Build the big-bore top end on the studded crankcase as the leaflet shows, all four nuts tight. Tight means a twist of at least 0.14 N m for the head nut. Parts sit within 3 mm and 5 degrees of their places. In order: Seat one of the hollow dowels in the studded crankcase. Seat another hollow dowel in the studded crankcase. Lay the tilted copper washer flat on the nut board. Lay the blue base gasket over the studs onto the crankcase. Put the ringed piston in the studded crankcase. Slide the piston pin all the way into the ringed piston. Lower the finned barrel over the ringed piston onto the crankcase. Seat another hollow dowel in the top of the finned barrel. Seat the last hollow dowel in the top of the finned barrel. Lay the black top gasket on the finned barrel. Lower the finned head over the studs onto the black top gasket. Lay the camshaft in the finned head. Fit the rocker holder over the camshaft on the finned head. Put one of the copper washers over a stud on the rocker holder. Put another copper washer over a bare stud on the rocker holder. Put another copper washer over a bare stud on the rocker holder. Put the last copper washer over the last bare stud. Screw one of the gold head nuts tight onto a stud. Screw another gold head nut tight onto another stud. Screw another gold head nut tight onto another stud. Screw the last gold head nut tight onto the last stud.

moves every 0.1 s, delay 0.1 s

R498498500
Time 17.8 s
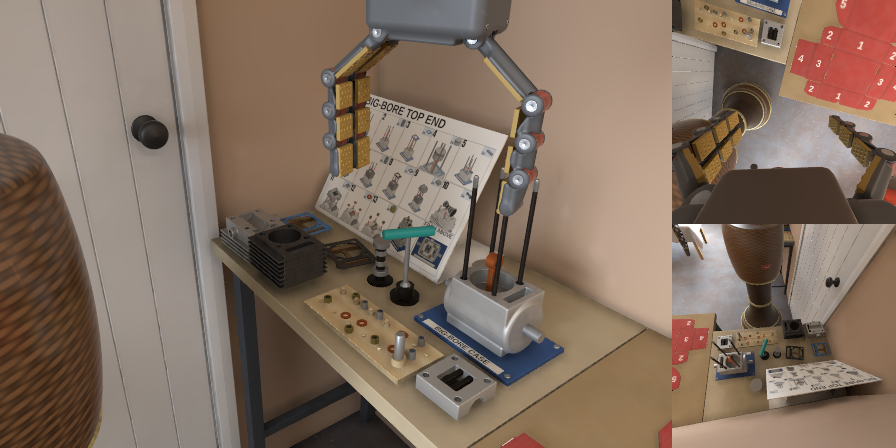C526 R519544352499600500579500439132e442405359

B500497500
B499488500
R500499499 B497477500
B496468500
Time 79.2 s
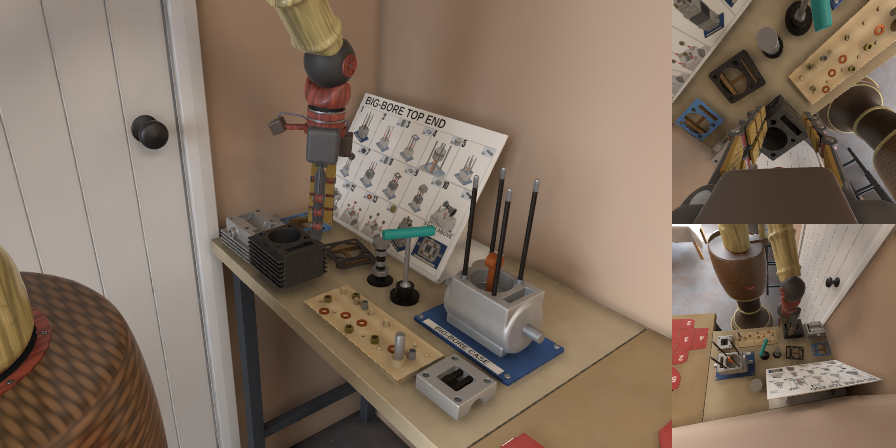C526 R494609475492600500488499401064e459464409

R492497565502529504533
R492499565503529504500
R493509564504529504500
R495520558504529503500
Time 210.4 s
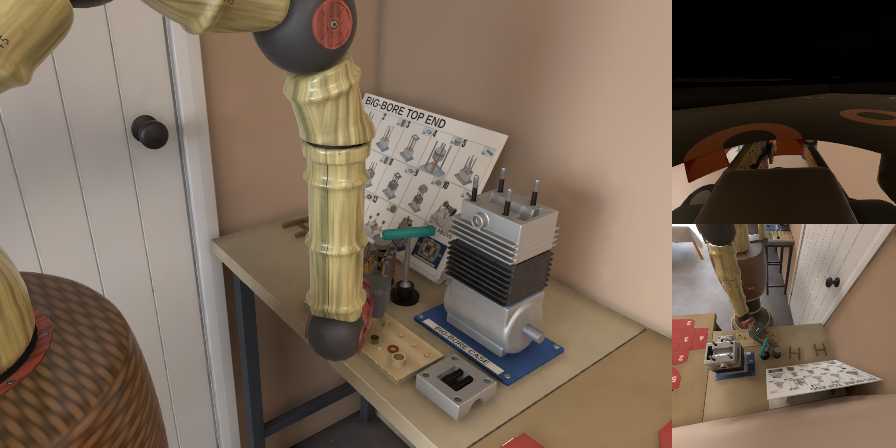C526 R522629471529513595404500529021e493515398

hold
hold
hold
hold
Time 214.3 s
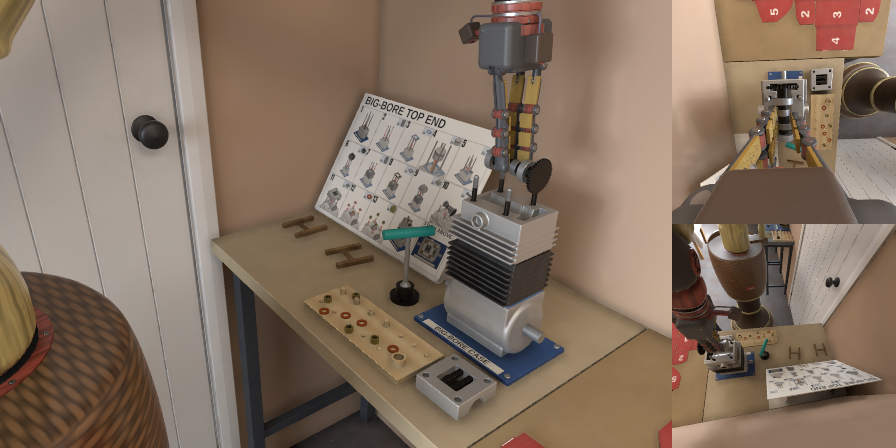C526 R564566435507599490419500442021e480452387

R498505500
R497513499501500500500
R497518499502500501500
R498517499502500501500
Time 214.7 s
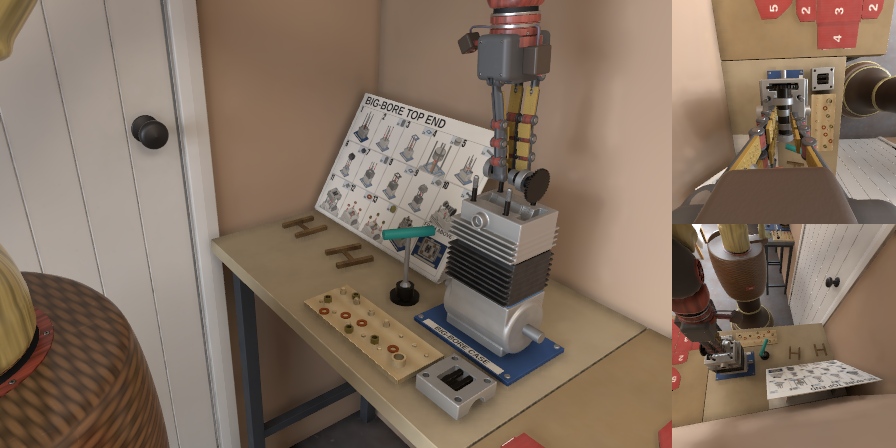C526 R564570435506599491419500442021e481453387

R499513499
R499509500
R498506500
R498505499
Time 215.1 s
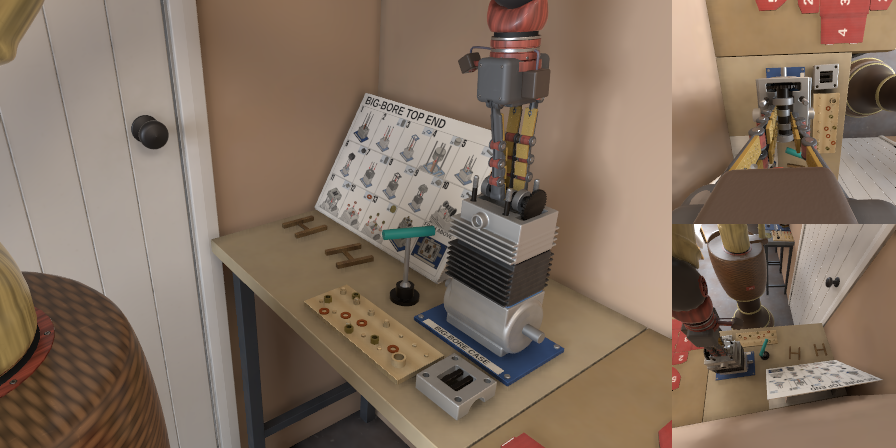C526 R564577435505600492419500442021e483456388

hold
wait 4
R498497500500500500510
R498497500500500500508
hold
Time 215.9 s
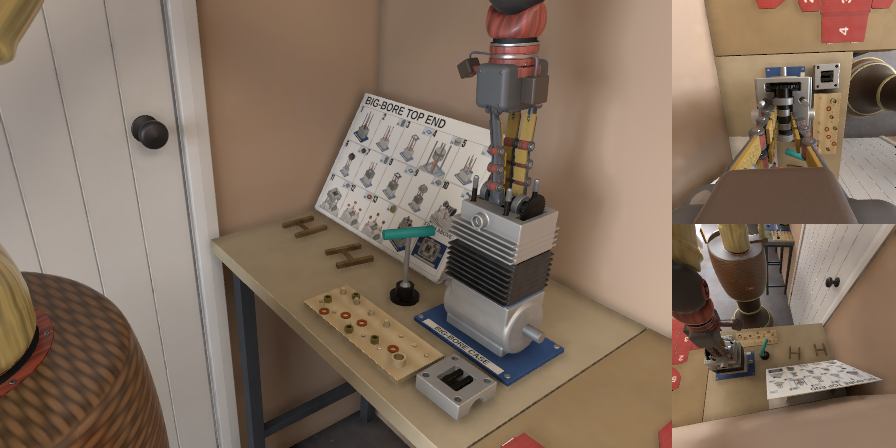C526 R564578435505600493419500442021e483457388

hold
hold
hold
hold
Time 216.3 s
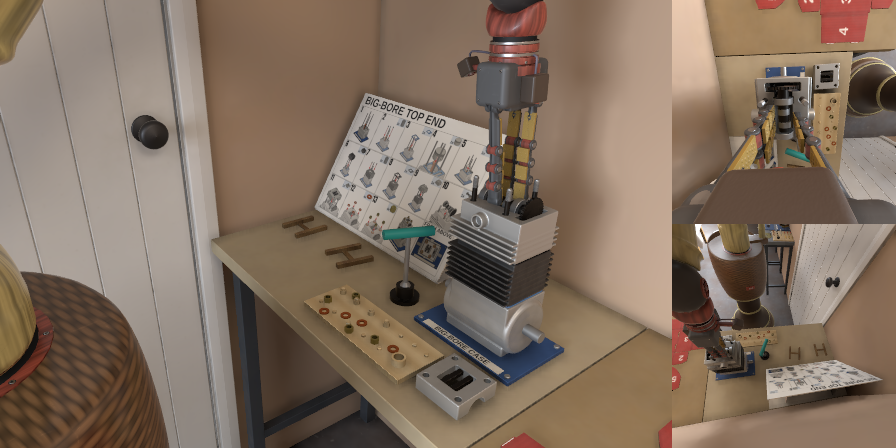C526 R564578435505600493419500442029e483456388

R499499499
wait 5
R498498500
hold
hold
R498498500
hold
R498496500
R498486500
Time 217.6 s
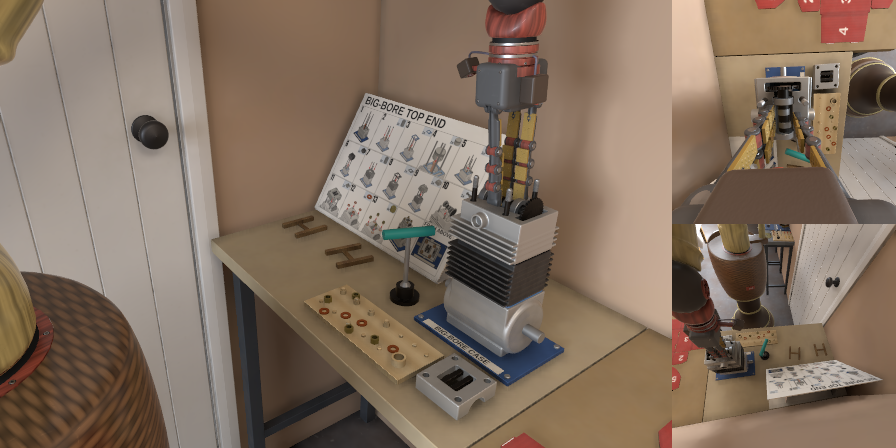C526 R563578435505600493419500442029e483456388

R497476498500500500540
R492470488500500500540
R485472475501500500540
R478481459501499501540
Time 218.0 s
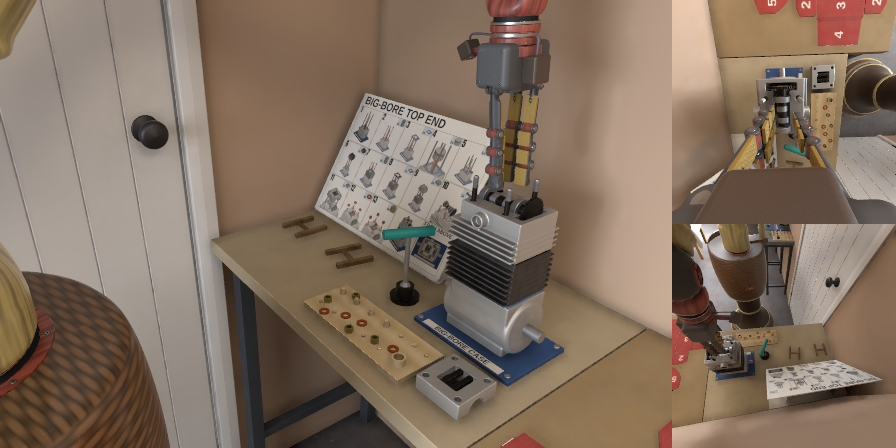C526 R562570433505600493419500442029e480452385

R472494448501499501540
R470507446501500501540
R472516449501500502540
R478533460501499502540
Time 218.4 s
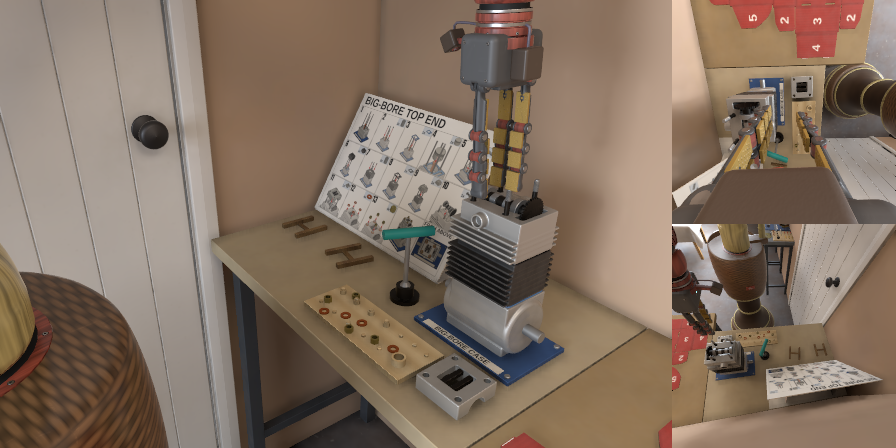C526 R550568410504600496419501441048e469439370

R485549473501499502540
R492559487500500501536
R497561496500500501500
R498561499501500501500
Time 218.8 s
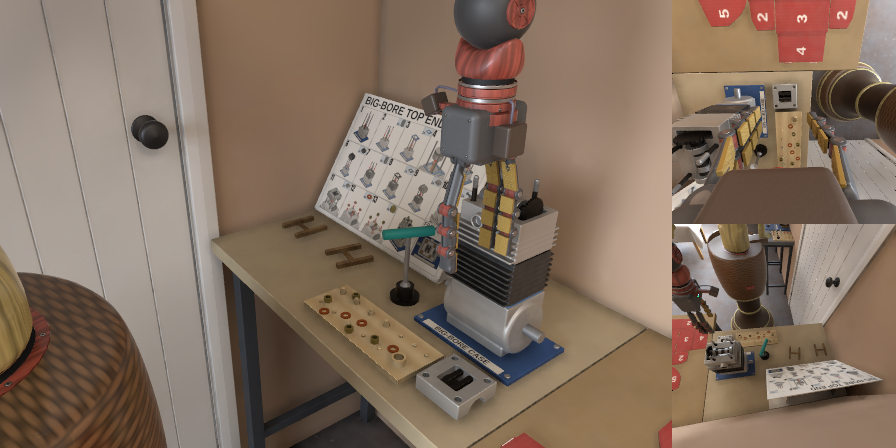C526 R545587400502600497420500440079e475444370

R498560499502500500500
R498557499502499500500
R499551500
R500540500
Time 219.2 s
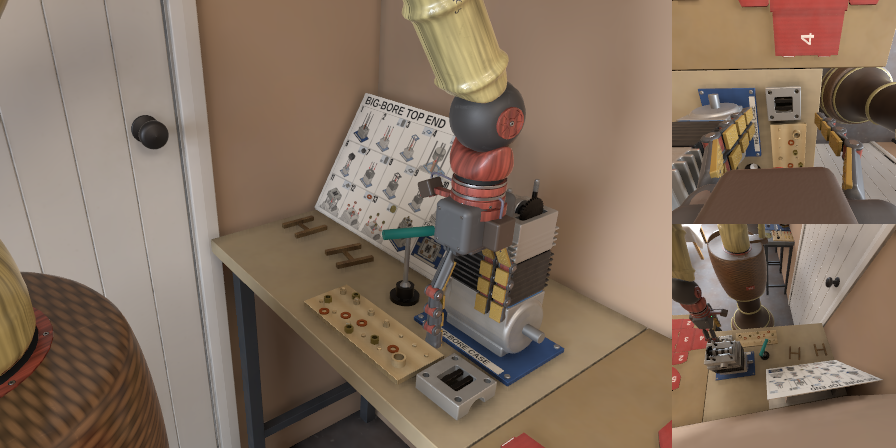C526 R544617399500600499420499440097e492462376

R499528500
R499513500
hold
hold
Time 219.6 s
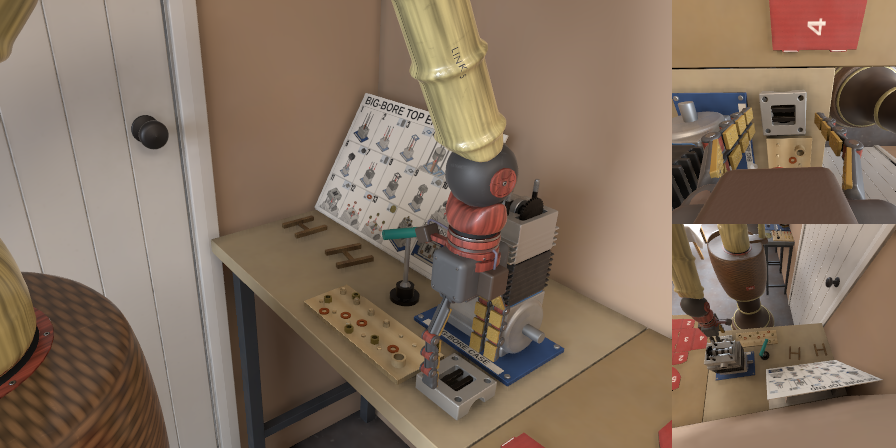C526 R545628399500600499420500440097e495468378

hold
hold
hold
R499498501
R500498501
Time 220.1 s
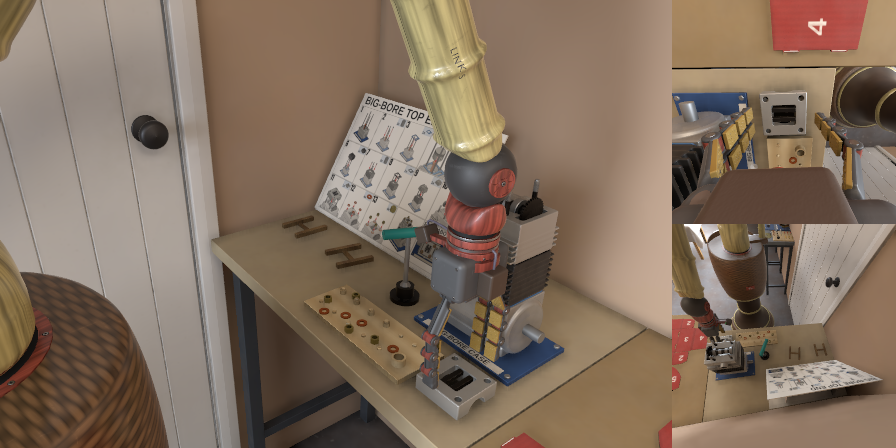C526 R545628399501600499420500440097e495468378

hold
Re507502502
hold
hold
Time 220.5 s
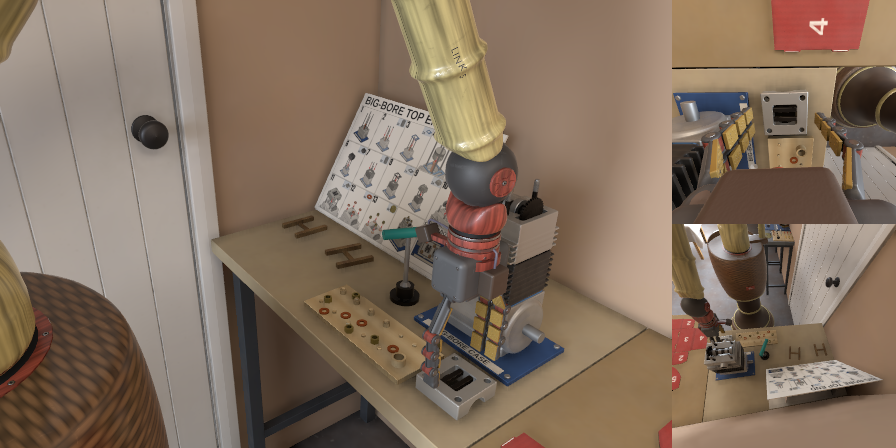C526 R545628400501600499420500440097e495468378

R498506500
R498514499501500500500
R498518499
R499515499
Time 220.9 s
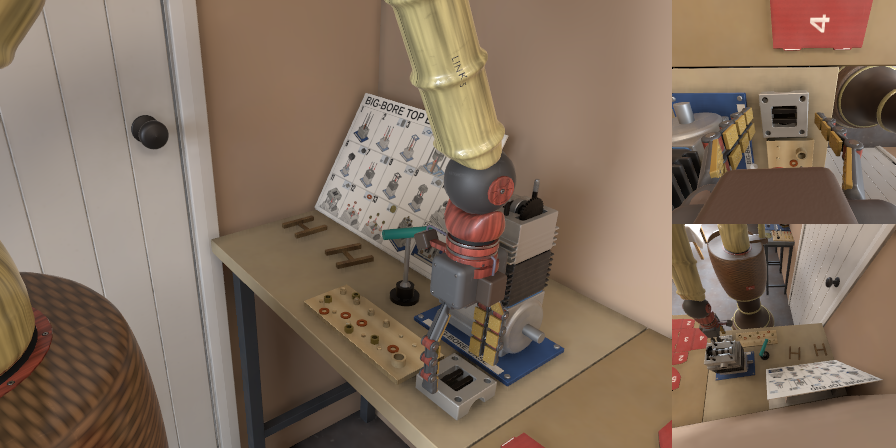C526 R545631399500600500420500439097e497470379

R498508500
hold
R498498500
R499498500500500500473
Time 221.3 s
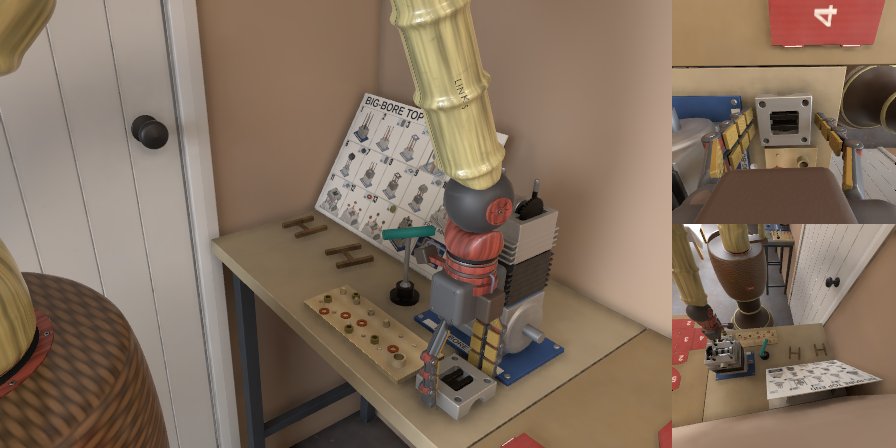C526 R544636399500600500420500440097e499473379

hold
hold
hold
hold
